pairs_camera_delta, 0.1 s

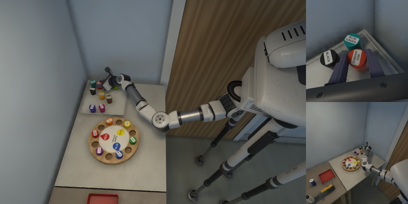R -357 -121 1288, -81 5 58, 38 -71 60, 36. Base. Camera 1029, 8 -60 -80

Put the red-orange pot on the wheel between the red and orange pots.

position x=+1 y=-9 z=-12 grip=-10
